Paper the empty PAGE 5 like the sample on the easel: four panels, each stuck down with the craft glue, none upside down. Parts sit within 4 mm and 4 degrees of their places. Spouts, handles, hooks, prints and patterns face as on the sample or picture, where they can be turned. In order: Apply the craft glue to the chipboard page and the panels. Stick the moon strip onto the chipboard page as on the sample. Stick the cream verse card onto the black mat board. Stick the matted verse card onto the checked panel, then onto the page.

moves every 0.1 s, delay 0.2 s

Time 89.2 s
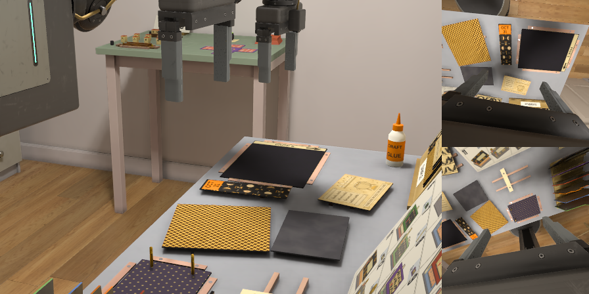C519 R492551448500600500452500412110e431457425 L526568543500600500548500588110e495476593

hold
B496500506
B488500521
B478499539
R497498504 L496499504 B472499550
B473499547
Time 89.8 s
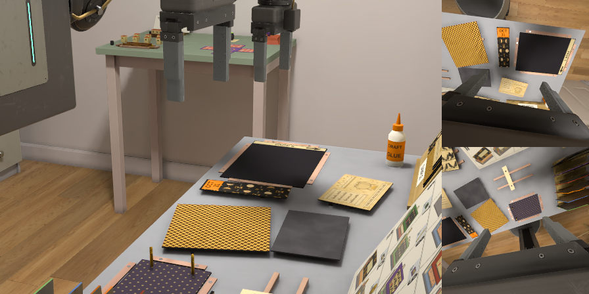C519 R491552455499600500457500410110e430457430 L520568552500600500543500590110e485476600

L498499502 B481499531
hold
R505503493 L506501493
hold
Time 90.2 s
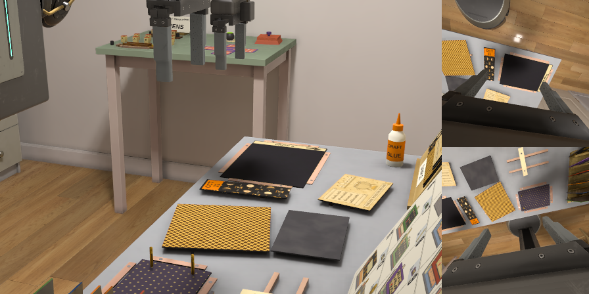C519 R485551471500600499466499406110e429457438 L504568571501600499534500594110e466477614

hold
hold
hold
hold
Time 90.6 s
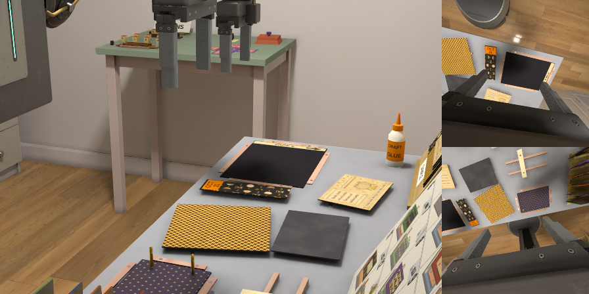C519 R487552469500600500465500406110e429457438 L507568568500600500535500594110e468476612

hold
hold
hold
hold
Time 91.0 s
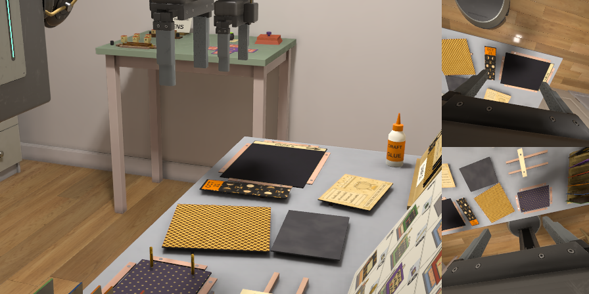C519 R487552469500600500466500406110e429457438 L507568568500600500534500594110e468476613

R496494493 L496496502499501498496
R494489483 L493491504497502495500
R488485468 L490483510494503490500
R482484458 L490478516491504485496
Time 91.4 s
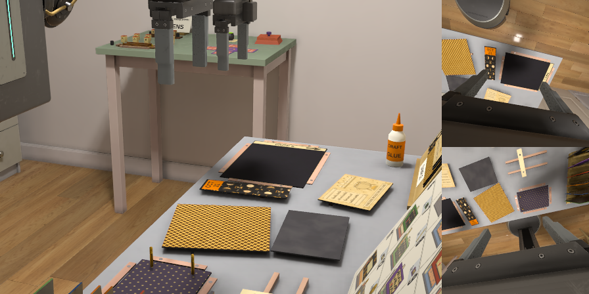C519 R486550466500600500466500406110e427455436 L505567569503600498536501593106e465477616

R482488460e481489469 L501478522488505480500e451538553
R487493471e489495474 L517484524487506478496e458550549
R495498485e496499485 L539496522488506479500e474553536
L556508520489506480496e493560526
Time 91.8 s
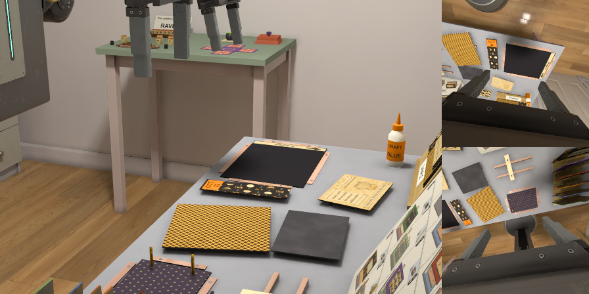C519 R479545452500600500466500406110e420451424 L506558577527595482543505590098e447491636

L566519516491504481500
L567525512492504482496
L565530508494503484500
L563533505495502485496
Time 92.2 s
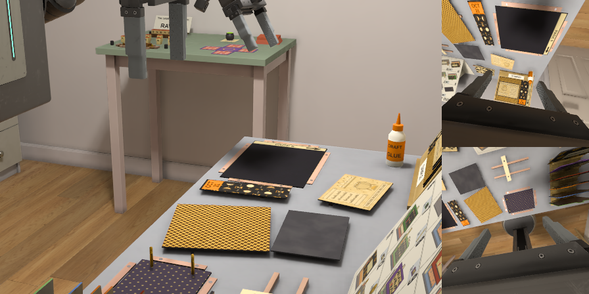C519 R479545451500600500466500406110e420451423 L529564583547581466551506586090e448515643

L561537503495501487500
L560540502495501488496
L558544501496501490500
L554547499497500491496
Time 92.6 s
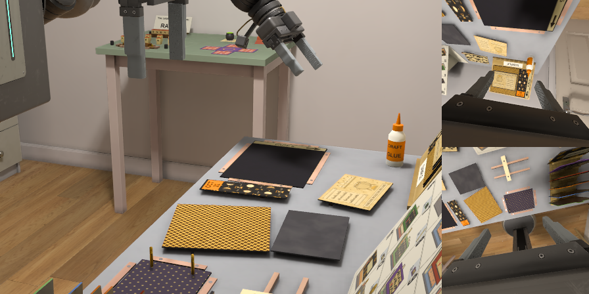C519 R479545450500600500466500406110e420451423 L553578583559569458555503583082e458536641

L551550497498500492500
L547551495498500494496
L541550495499499495500
L534545495499499497496
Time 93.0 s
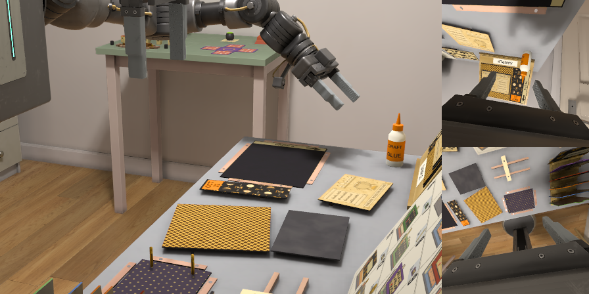C519 R479545451500600500466500406110e420451423 L574597581565561454557501582074e469558630

L523533498500499498500
L514521500500499499496e510506488
L506510502
L502504501500499499496
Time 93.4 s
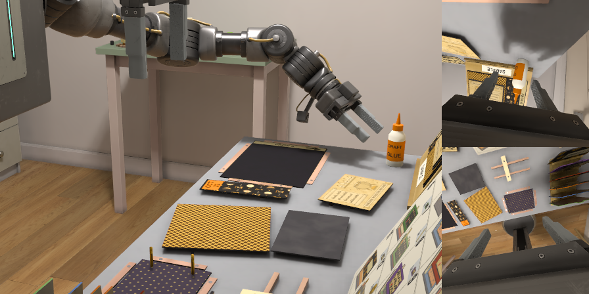C519 R479545450500600500466500406110e420451423 L584611579567558454557501582066e476566620

L500501501
L500501501500500500496
L500500501
hold
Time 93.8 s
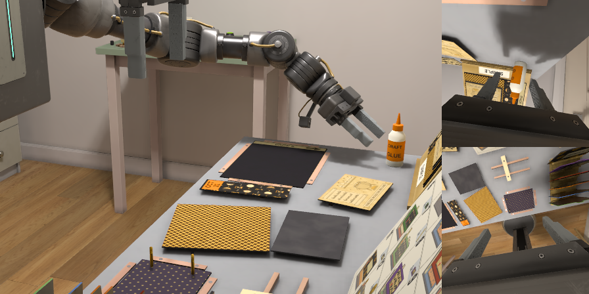C519 R479545450500600500466500406110e420451423 L585612579567558454556500583058e476566620

L502501499
L506503498
L513507496
L520510494501499500497
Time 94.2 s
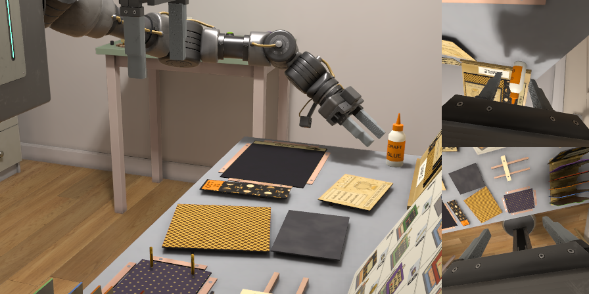C519 R479545450500600500466500406110e420451423 L586612579567558454556500583058e477566619

L523510491
L522508490501500500496
L517505491500500500496
L512502493500500500496
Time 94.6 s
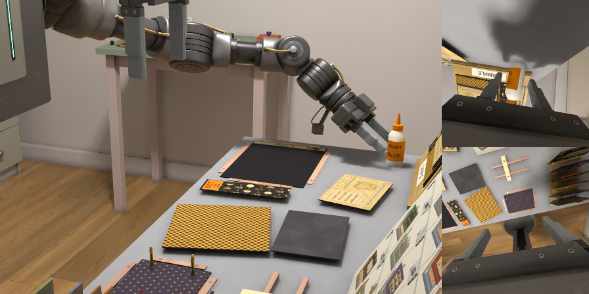C519 R479545450500600500466500406110e420451423 L594616576567558454556500583053e485567609

L506501496500500500496
L503500498
hold
hold
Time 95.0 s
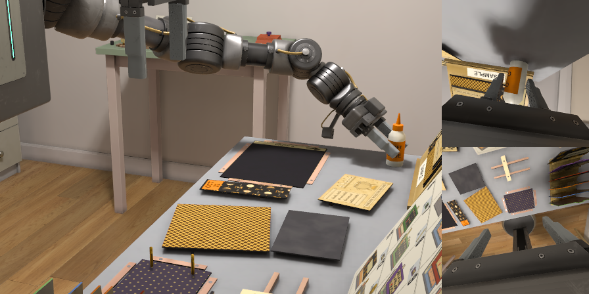C519 R479545450500600500466500406110e420451423 L597617574567558454557500582047e489566605

L499500501500499500496
hold
L500500500500500500496
hold
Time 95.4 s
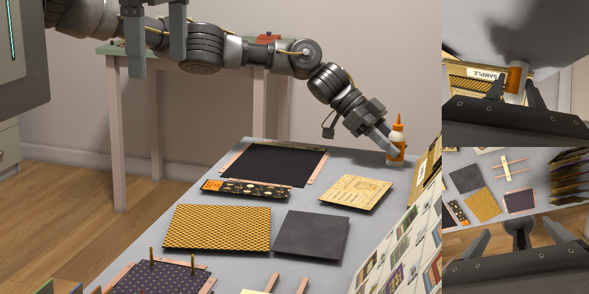C519 R479545450500600500466500406110e420451423 L597617574568558455556500583043e489567605

L500499499500500500496
hold
L499500501500500500496
L500500500
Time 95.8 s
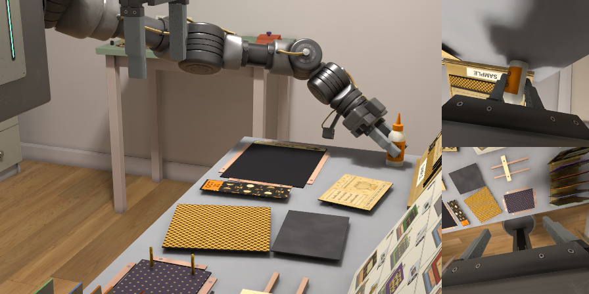C519 R479545450500600500466500406110e420451423 L597617573568558454556500583035e489567605

L500500500500500500496
L500500499500500500505
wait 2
L500496500
L500492500
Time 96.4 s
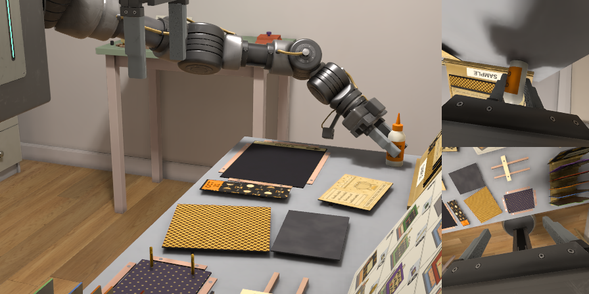C519 R479545450500600500466500406110e420451423 L597617573568558454556500583035e489567605

L500485500501501499500
L499481500503503497500
L497479501508507493500
L494482501513512488500
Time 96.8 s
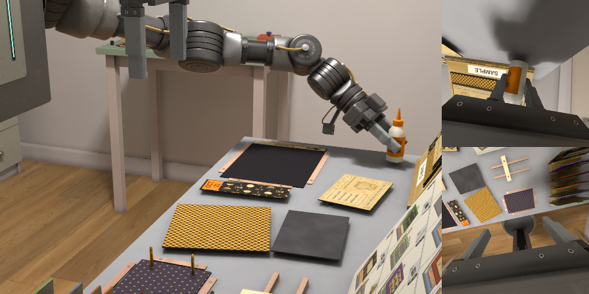C519 R479545450500600500466500406110e420451423 L597612574568558454557498582034e488565607

L490487502519517483500
L488492503524521479500
L485495503527522476500
L484496503527522475500
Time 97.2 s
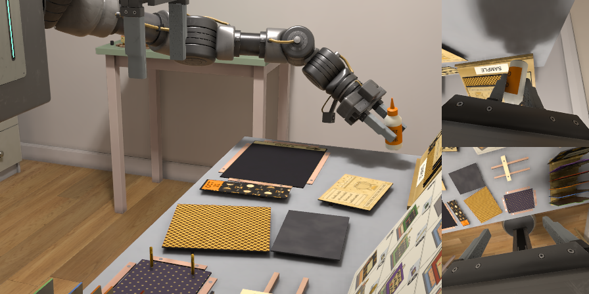C519 R479545450500600500466500406110e420451423 L594607575570554453569466564034e483563614

L483497503528522475500
L483497503528521475500
L482498503528520475500
L482498503528520474500
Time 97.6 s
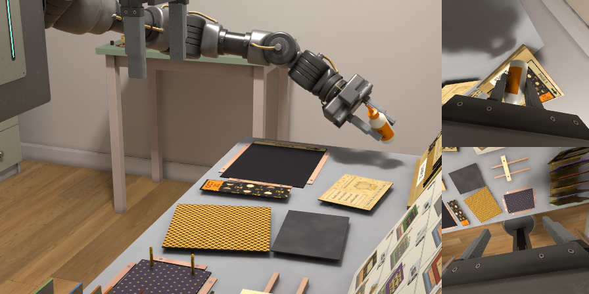C519 R479545450500600500466500406110e420451423 L588605576573548451563425522035e476561623

L482498504529519474500
L483498504530518474500
L483498504530517474500
L482499504530517474500
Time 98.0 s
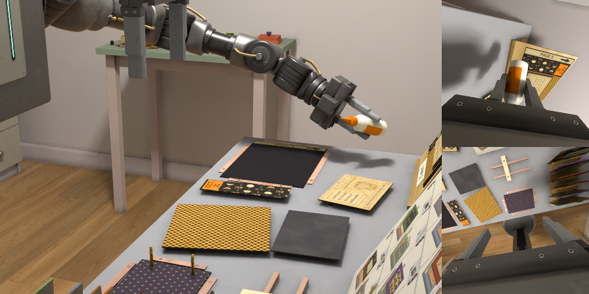C519 R479545451500600500466500406110e420451423 L581605577576541449532409475035e469558629

L482499504530516473500
L483499504530515473500
L483500503530514473500
L483500504531514473500
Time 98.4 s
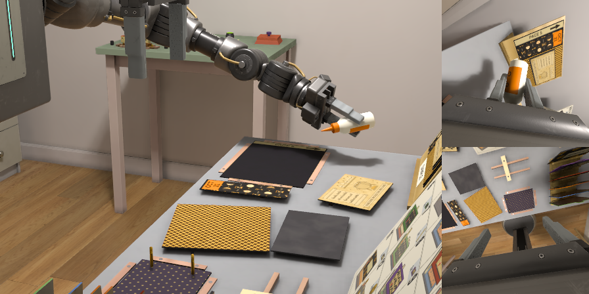C519 R479545450500600500466500406110e420451423 L574605579578533447490424436035e464555634

L484501503532513473500
L485501503531512473500
L488505502527510476500
L490510502523508479500
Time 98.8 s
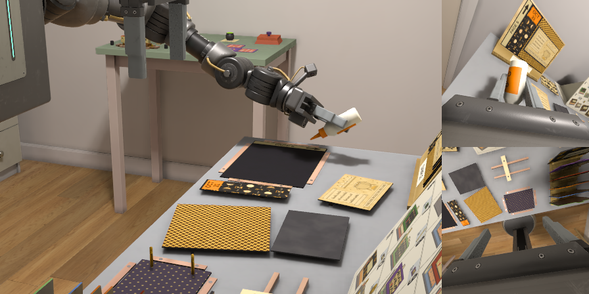C519 R479545450500600500466500406110e420451423 L567605581580527446455467417035e461553636

L494514501516506485500
L497517501510503491500
L499514500
L500511500502500499500
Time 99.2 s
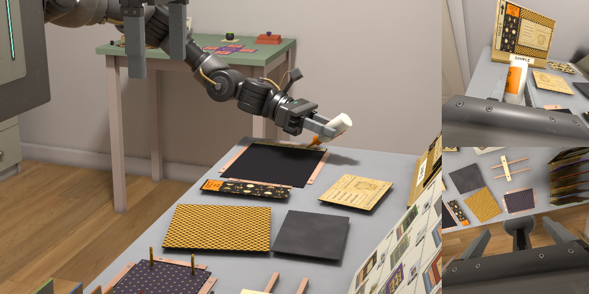C519 R479545451500600500466500406110e420451423 L564610581581522445444498417035e460556636

L500506499
L500504499
hold
hold
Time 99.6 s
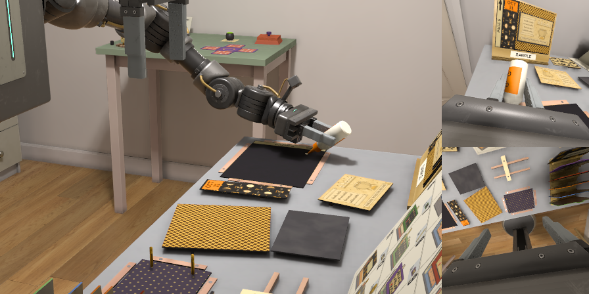C519 R479545450500600500466500406110e420451423 L565613581581522445444501417035e461558635

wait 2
L500502500
hold
L499501500
L496500501
L492499503
L485499505
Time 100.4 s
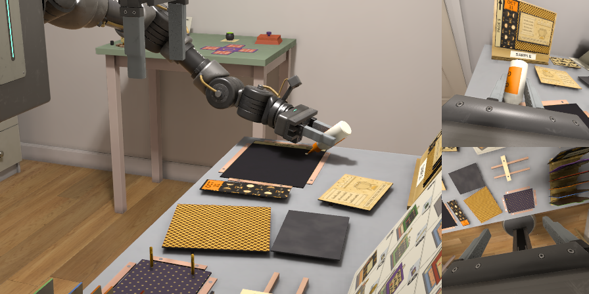C519 R479545450500600500466500406110e420451423 L564613581581522445444501417035e460558635

L479499507
L474499509
L472499510
L471499511
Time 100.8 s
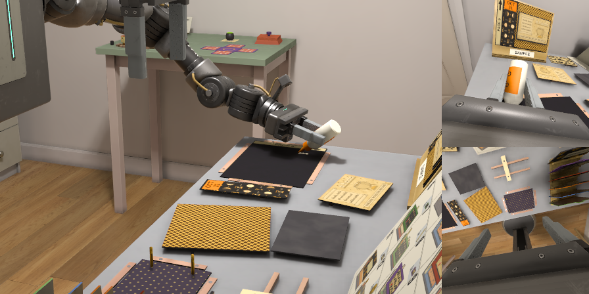C519 R479545450500600500466500406110e420451423 L557613584581522445444500417035e457554638

L470499510
L470498509
L472497507
L475495502
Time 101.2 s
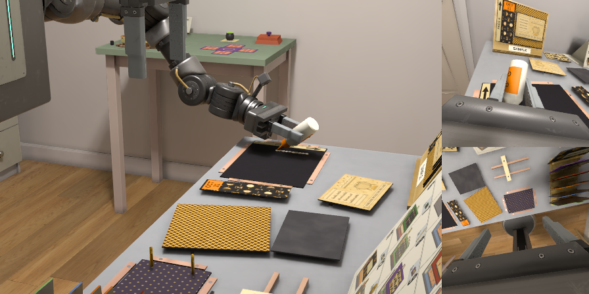C519 R479545451500600500466500406110e420451423 L545612588581522445444500417035e453547641

L479493494
L485493485
L489495477
L493500472
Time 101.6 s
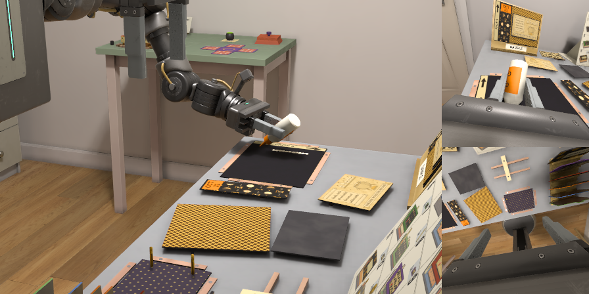C519 R479545451500600500466500406110e420451423 L536610587581522445444500417035e452542643

L497504472
L504506475
L511506478
L519504482
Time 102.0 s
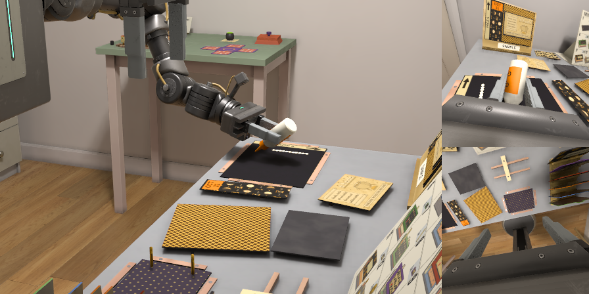C519 R479545450500600500466500406110e420451423 L535611576581522445444500417035e452547642

L524503486e510515492
L528501488e512514491
L529500489
L528500489
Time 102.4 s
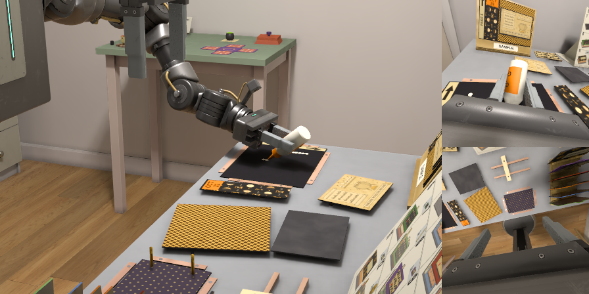C519 R479545450500600500466500406110e420451423 L544612570581522445444500417035e456553639

L526499488
L520499485
L512499481500500500500
L502499476
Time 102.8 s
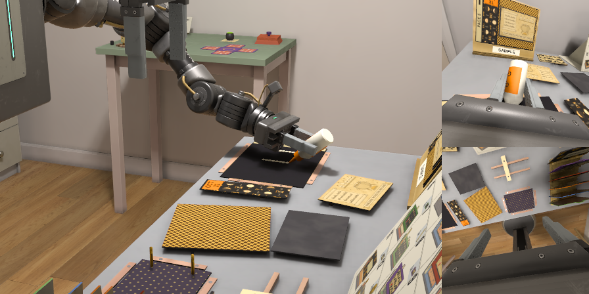C519 R479545451500600500466500406110e420451423 L554612565581522445444500417035e460559635

L495499473
L491500471
L489499471
L486499475
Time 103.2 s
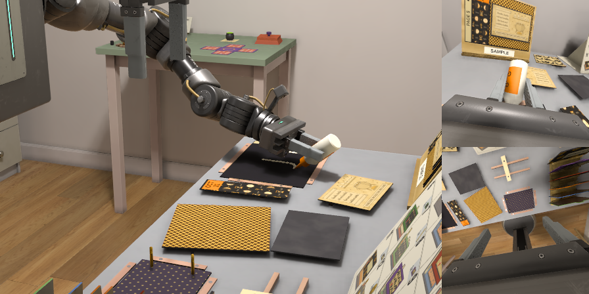C519 R479545450500600500466500406110e420451423 L553612555581522445444500417035e462563632

L483499483
L478500492
L474500500
L471500506
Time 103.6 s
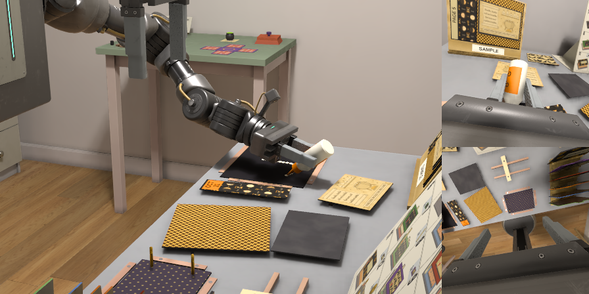C519 R479545450500600500466500406110e420451423 L547612548581522445444500417035e461565632

L470500510
L470499510
L472498510
L476493507
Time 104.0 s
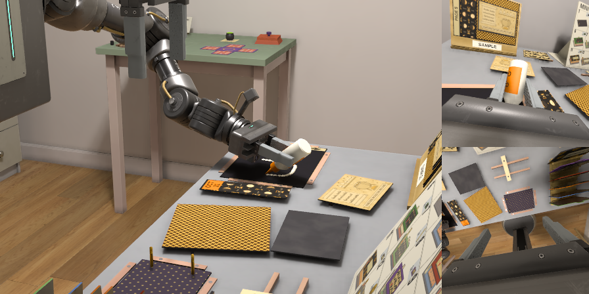C519 R479545450500600500466500406110e420451423 L535612551581522445444500417035e457562636

L480488503500501500500
L484482491500503500500
L486480477500506500500
L487482459500508500500
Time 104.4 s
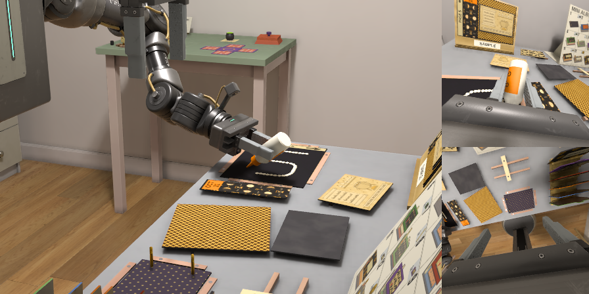C519 R479545451500600500466500406110e420451423 L527608552580522444442500418035e454556639

L486486445500511500500e512517488
L485491436500512500500e516528482
L484495432500512500500e519534476
L482498430500512500500
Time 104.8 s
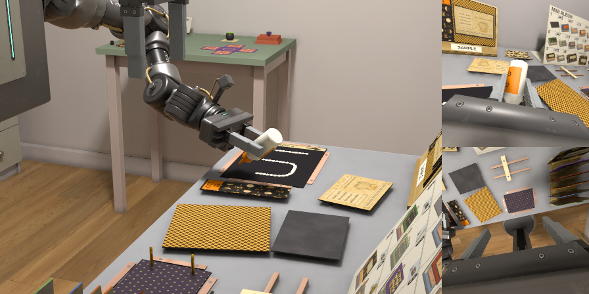C519 R479545450500600500466500406110e420451423 L521602532572522434432500426035e458562635

L482498430500512500500
L482499431500512500500
L483500432500512500500
L483505436500512500500
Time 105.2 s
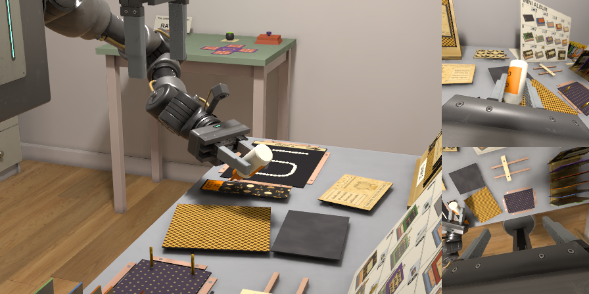C519 R479545450500600500466500406110e420451423 L514602505560522423421500438035e466578621

L485509444499511500500e519523460
L489514459499509500500e512517470
L493517473500506500500e506513479
L496517488
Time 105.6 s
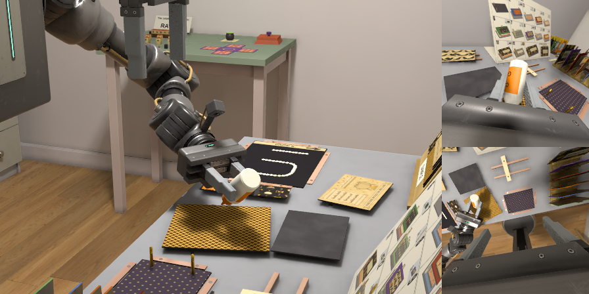C519 R479545450500600500466500406110e420451423 L508605482549521415413500450035e473588606

L498513496500501500500
L499507500
hold
hold
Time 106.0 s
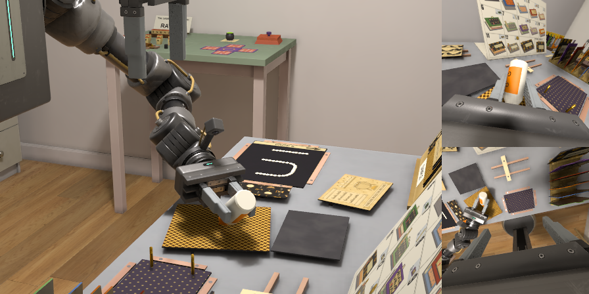C519 R479545450500600500466500406110e420451423 L507610479546521414412500453035e472591603

L500501500
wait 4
L500500497
L501500494
L502499487
L504499484
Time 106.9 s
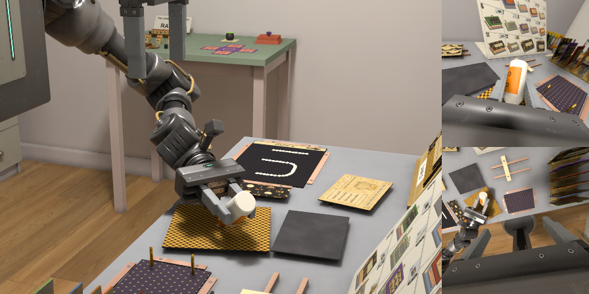C519 R479545450500600500466500406110e420451423 L507610478546522414412500453035e473592602

L508499485
L512500492
L512499504
L511499517
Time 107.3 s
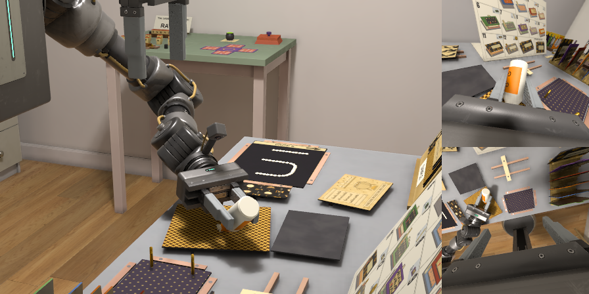C519 R479545450500600500466500406110e420451423 L509610473546521414412500453035e475593597

L507499526
L502500529
L496500527
L490500522
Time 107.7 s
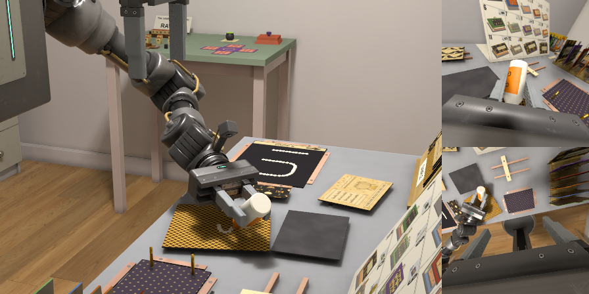C519 R479545450500600500466500406110e420451423 L513610480546522414412500453035e474588604

L482500513
L478500505
L478500495
L482499486
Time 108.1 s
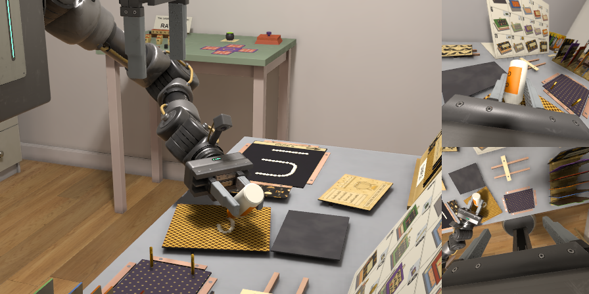C519 R479545450500600500466500406110e420451423 L508610487546522414412500453035e470587610

L488500477
L493499472e507515475
L497496471
L499492474
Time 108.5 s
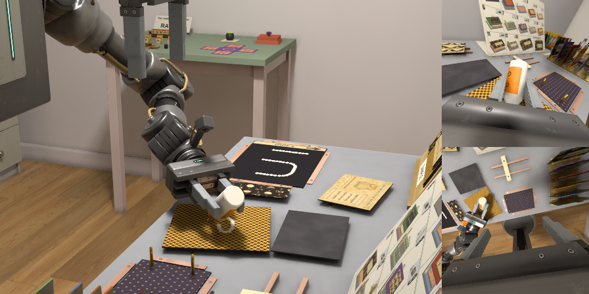C519 R479545450500600500466500406110e420451423 L502610481546521414412500453035e469593604

L505487481
L515483488
L532483496
L547486500
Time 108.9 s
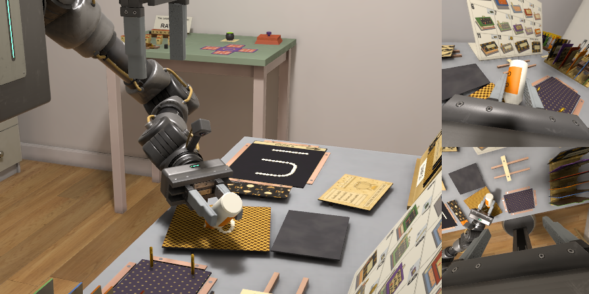C519 R479545450500600500466500406110e420451423 L503606472546521414412500453035e474594596

L560491502
L565497502
L564503503
L559507503
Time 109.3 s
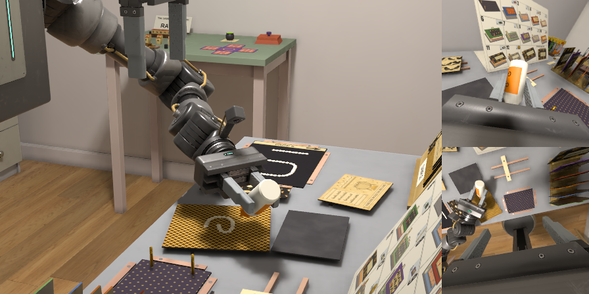C519 R479545450500600500466500406110e420451423 L522602471546521414412500453035e483585595

L544514502
L530517501
L514517501
L504513501
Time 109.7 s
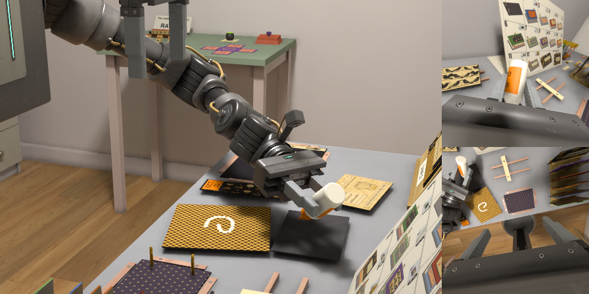C519 R479545450500600500466500406110e420451423 L543606472546521414412500453035e488583590

L500509501
L499504500
hold
hold
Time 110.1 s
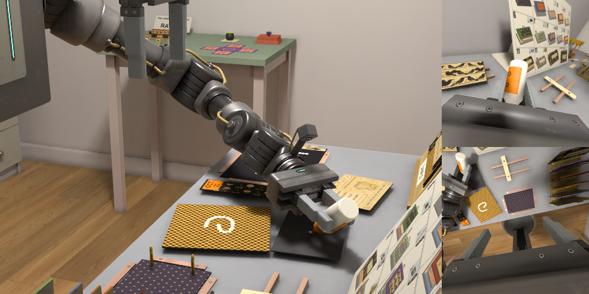C519 R479545450500600500466500406110e420451423 L546610472546521414412500453035e487584589

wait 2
L499500497
L498500494
L498499488
L500499483
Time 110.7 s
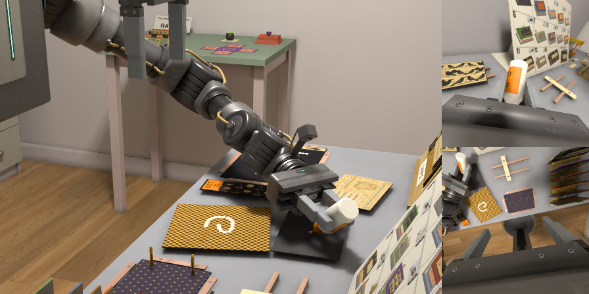C519 R479545450500600500466500406110e420451423 L545610472546522414412500453035e487585588

L504499483
L508499489
L512500500
L514500512
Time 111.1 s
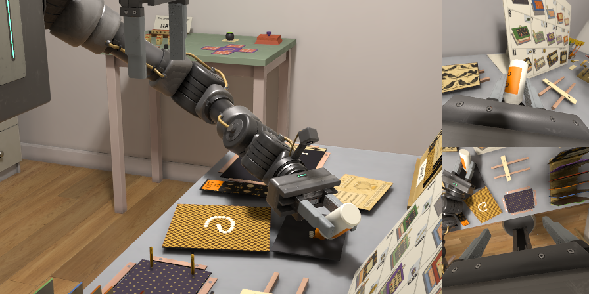C519 R479545450500600500466500406110e420451423 L546610466546521414412500453035e489585583

L513499522
L509499528
L503499528500500500500
L496500525
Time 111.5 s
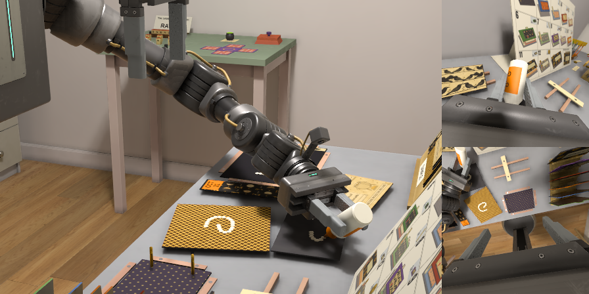C519 R479545450500600500466500406110e420451423 L551610471546522414412500453035e489583587

L487499518
L480499511
L478499501e494500510
L479500492
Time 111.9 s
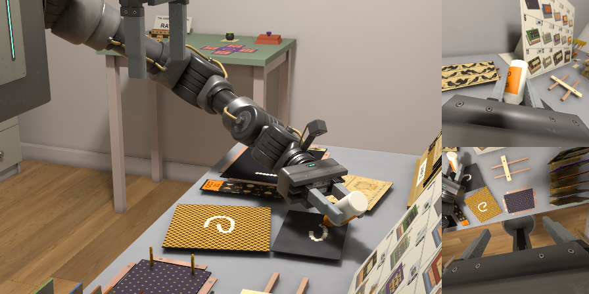C519 R479545450500600500466500406110e420451423 L549610480546522414412500453035e486582595

L483500482
L487501475
L490497472
L492494474
